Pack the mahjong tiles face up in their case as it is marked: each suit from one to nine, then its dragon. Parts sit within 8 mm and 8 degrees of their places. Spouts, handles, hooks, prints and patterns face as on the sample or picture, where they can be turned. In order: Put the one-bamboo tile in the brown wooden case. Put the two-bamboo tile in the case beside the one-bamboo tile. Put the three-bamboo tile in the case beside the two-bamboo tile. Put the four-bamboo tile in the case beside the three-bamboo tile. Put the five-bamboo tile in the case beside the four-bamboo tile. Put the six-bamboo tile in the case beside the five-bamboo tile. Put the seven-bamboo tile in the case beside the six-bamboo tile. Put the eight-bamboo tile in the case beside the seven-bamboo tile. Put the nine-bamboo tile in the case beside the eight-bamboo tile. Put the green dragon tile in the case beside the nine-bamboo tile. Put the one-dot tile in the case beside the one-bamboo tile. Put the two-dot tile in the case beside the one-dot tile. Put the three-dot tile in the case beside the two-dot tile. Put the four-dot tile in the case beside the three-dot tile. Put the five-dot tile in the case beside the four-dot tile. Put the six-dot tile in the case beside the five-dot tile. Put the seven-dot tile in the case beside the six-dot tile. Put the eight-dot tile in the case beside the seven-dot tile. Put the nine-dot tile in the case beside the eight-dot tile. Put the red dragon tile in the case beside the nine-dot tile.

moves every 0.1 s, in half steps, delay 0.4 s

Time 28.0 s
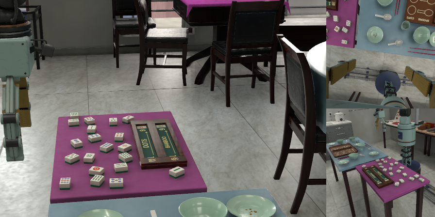C519 R421609520500600500515500401176e360429484

hold
B500502499
B500506498
B500512495
B500519492
B500526490
B500532488
B499537485
B498543483
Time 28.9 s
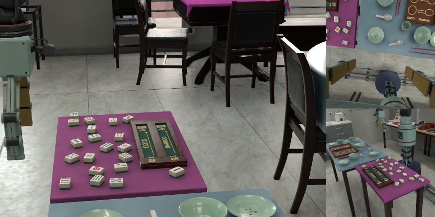C519 R421609521500600500514500401176e360429486

B498548481
B498553479
B496556477
B495560476
B494564475
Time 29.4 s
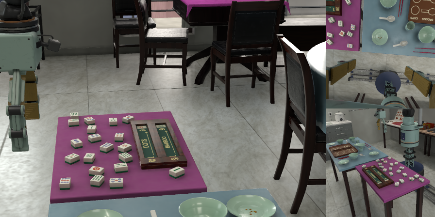C519 R422609533500600500508500400176e360429500

B492567474
B490569473
B489569472
B487570471
B485570472
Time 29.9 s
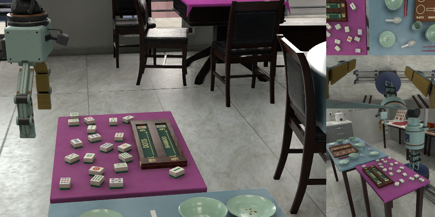C519 R423609552500600500500500400176e358429523

B484570472
B483569472
B482567472
B481565474
B481562475
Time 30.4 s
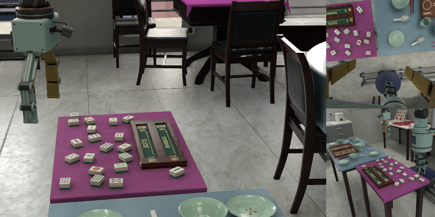C519 R422609574500600500489500401176e355429552

B481558476
B481554477
B481549479
B482544481
B484540483
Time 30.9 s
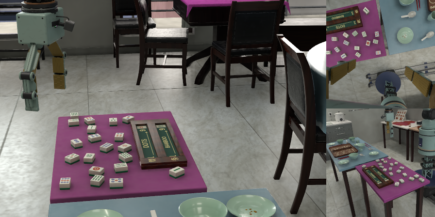C519 R421609595500600500479500402176e352429580

B485535485
B486529487
B489523489
B492518492
B494513494
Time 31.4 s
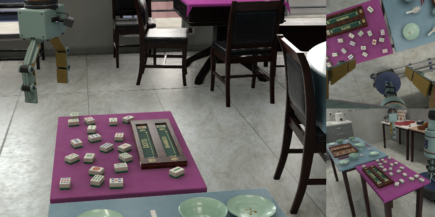C519 R418609609500600500472500404176e349429601

B497507497
hold
hold
hold
hold
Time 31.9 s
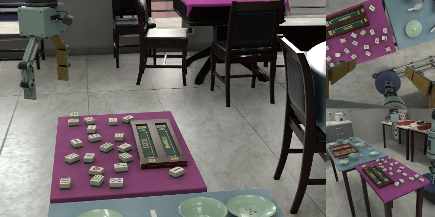C519 R417609616500600500469500405176e347429611

R504504500500494500460
R509512501500484500460
R521532501500466500460
R531550502500448500460
R545570503500438500460
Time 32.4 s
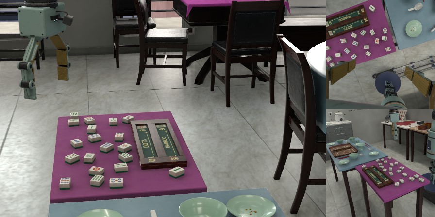C519 R417609616500600500470500405176e347429611

R552582503500434500460
R556588503501432498460
R556590503499432497460
R555590502500432496462
R555590505500432496500
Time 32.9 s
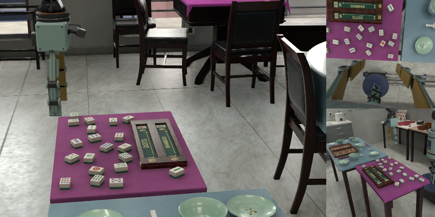C519 R425621616499600500512500401114e358437612

R555588502500432496500
R554586504500432496500
R543574502500438496500
R534556502500448496500
R521534501500468496500
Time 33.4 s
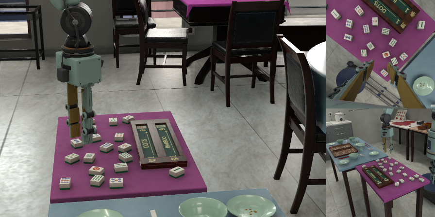C519 R440646617498600500569501427055e382456613

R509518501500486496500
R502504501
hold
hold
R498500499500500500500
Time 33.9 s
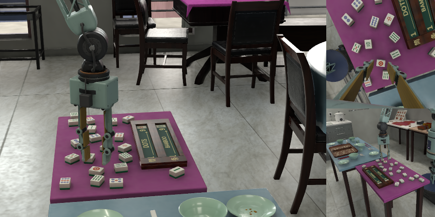C519 R449661618498600500594501465055e395472614

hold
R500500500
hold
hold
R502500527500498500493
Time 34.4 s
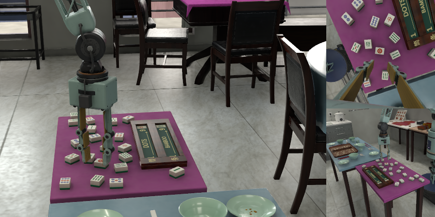C519 R449662618500600500594500466055e395472614

R504502551500496500500
R505508554
R504514540500498500500
R502512520
R500506507
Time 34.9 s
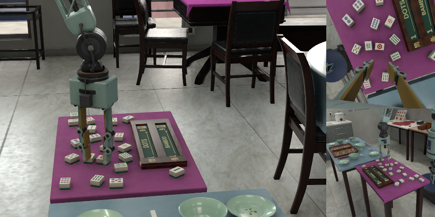C519 R449661621500600500594500467054e395472615

hold
hold
hold
R505500499500494500507
R516500496500488500500
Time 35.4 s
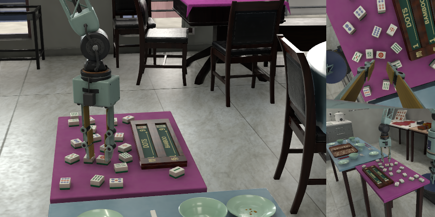C519 R450664628500600499595500468048e396474622

R539500493500476500500
R563500489500464500500
R585500483500454500500
R598500480501452498500
R605502476501452498500
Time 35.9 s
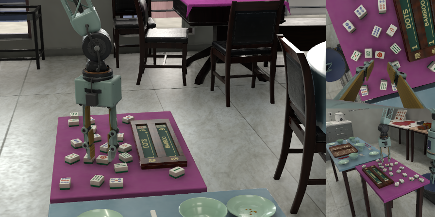C519 R452664628500600500597500474055e397475622

R607502478501452498500
R606502479500452496500
R604502478500452496500
R602500477500452496500
R598502480500452496500
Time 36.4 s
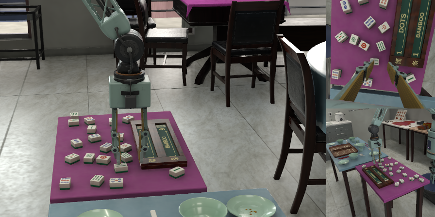C519 R476664623498600500599502517055e404485617

R579502484500458493500
R558502488500466493500
R532500493499480495500
R514500497500492496500
R503500499500498496500
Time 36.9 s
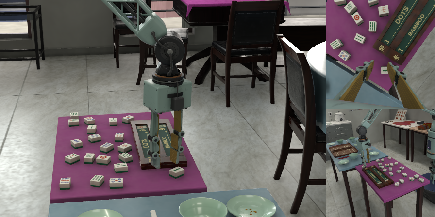C519 R503664617497600500581502558055e414502613

hold
hold
hold
hold
hold
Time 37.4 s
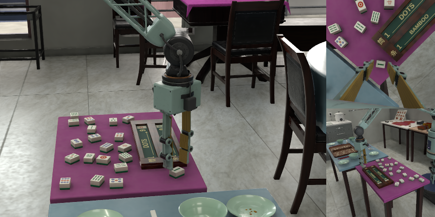C519 R509664616499600500573500568055e416507612

R500510500
R500520500
R500526500
R499522502500500500460
R500514500500500500460
R500508500500500500460
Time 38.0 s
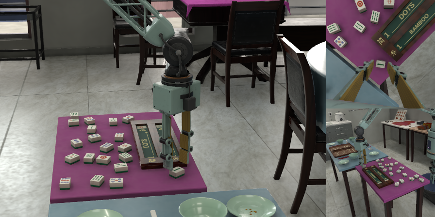C519 R509664616500600500573500568055e416507612

R500500500500500500460
R500500500500500500461
hold
hold
hold
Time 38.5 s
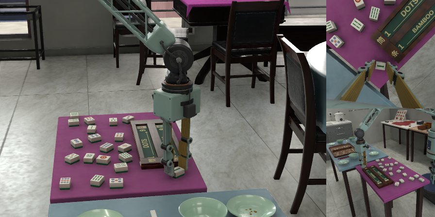C519 R509669616500600500573500568039e418510612

hold
R500488500
R500476500
R500464504500502500500
R499460509500508500500
R497462524500518500500
R497470540499526502500
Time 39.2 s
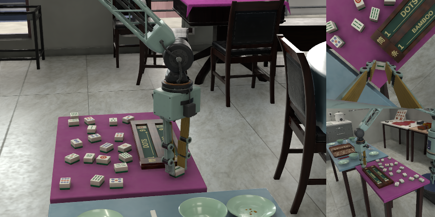C519 R509668616500600500573500568037e417510612

R497488556499534502500
R495496567499538502500
R495500571500538500500
R495500571501536498500
R495502562503536499500
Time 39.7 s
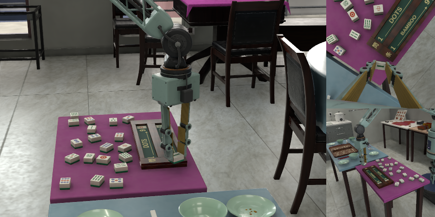C519 R509659622500600500583500556037e414503615

R496504554503534499500
R497512536502524501500
R498516520502514501500
R499516509
R501510503
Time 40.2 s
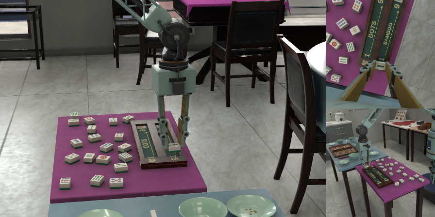C519 R507659640500600500597500524037e413504626

hold
R500500500500502500500
hold
hold
R500506500
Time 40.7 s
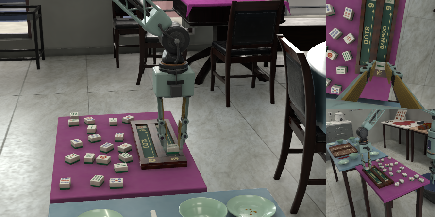C519 R507662644500600500599500515037e414506629

R501512498
R499516497
R500512496
R501508498
R500506500
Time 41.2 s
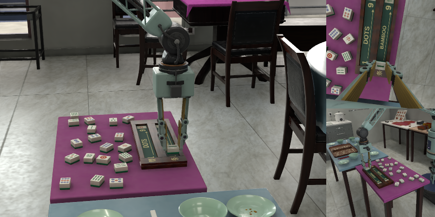C519 R507663644499600500599500514037e414507629

hold
hold
hold
R500500500500500500517
hold
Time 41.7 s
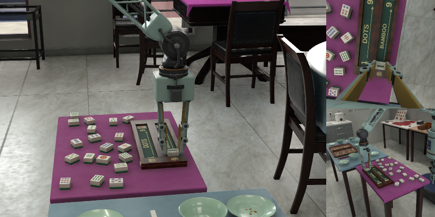C519 R507666644500600500599500514037e415509629

hold
hold
R500496500
R500488500
R496480502500496500500
R491474507500492500500
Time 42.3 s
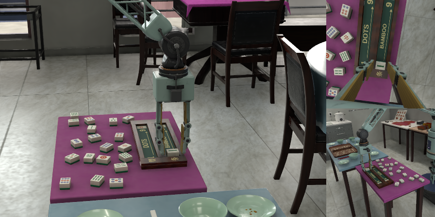C519 R507666644500600500599500514055e415509629

R478474517500484500500
R461482530500474500500
R446492544500468500500
R435498554499464502500
R428500557499462502500
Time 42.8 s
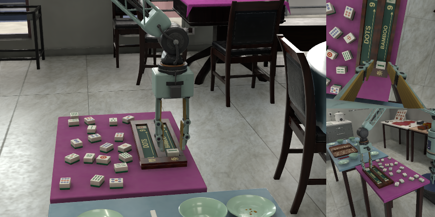C519 R506662644500600500599500517055e414505629

R426500558499462502500
R426498558499464502500
R427498559501464503500
R427500559500462504500
R428500557501462503500
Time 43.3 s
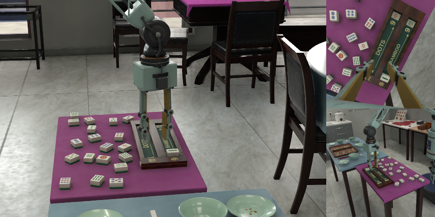C519 R492660656501600500589499545055e407494637

R427500559501464503500
R426500558501464503500
R428500557500462504500
R428500557500462504500
R427500559501464503500
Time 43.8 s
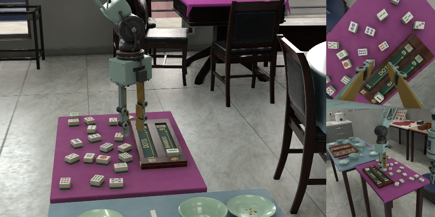C519 R472660672502600499568499573055e398485648

R427498559501464503500
R428502557501462503500
R431504557502462504500
R441508548502466504500
R455516536501472503500
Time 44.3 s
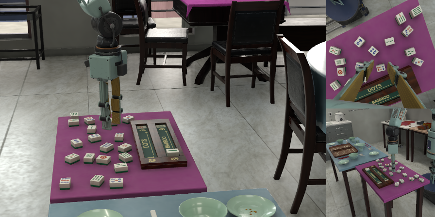C519 R452660688501600499539500592055e389479660

R472522523501480503500
R488516509501490503500
R496508502
hold
hold
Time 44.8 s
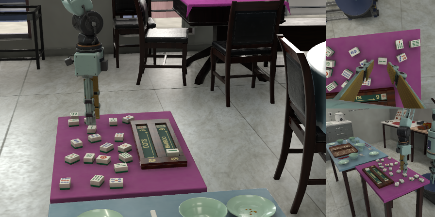C519 R435661701501600499507501600055e381476671

hold
R500510500
R500520500
R500526500
R500522500500500500460
